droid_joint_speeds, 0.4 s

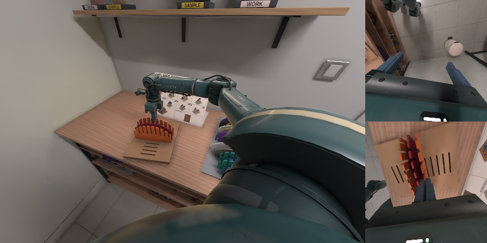R joints 78 46 -82 69 -96 82 -14, 574 -328 151, 7 5 -100, 59 -81 0, 3. L joints 169 72 -126 119 -51 115 -131, 271 330 458, 1 0 -100, 0 100 0, 110. Torso joints 467. Base. Head -45 41. Camera 89 -60 584, 54 -54 -65, -71 -71 0

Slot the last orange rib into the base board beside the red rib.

[-0.02, -0.04, -0.01, -0.06, -0.01, -0.03, -0.04, 1.00, 0.00, 0.00, 0.00, 0.00, 0.00, 0.00, 0.00, 0.00, 0.000, 0.000, 0.000, 0.000, 0.00, 0.00]
